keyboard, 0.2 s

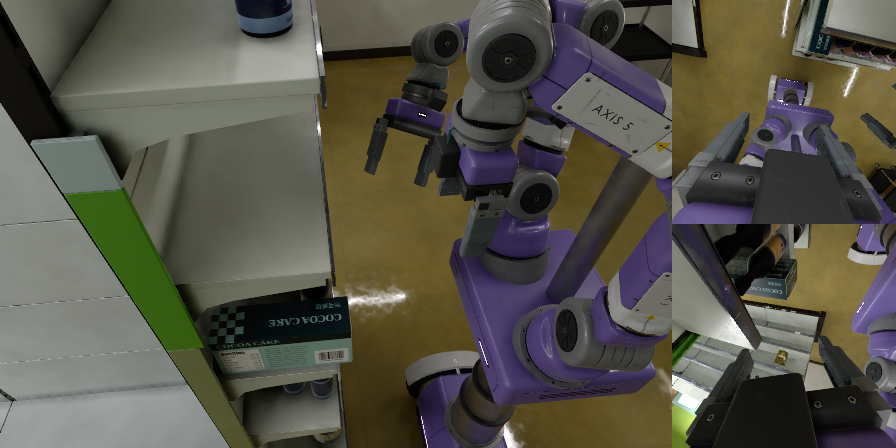R 94 529 608, -29 79 -54, 90 42 13, 94. L 144 405 383, 0 100 0, -8 0 100, 94. Camera 950, -2 74 68, 100 3 0

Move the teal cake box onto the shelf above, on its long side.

R> a9 f34 s15 i11 q9 j3 L> d1 s14
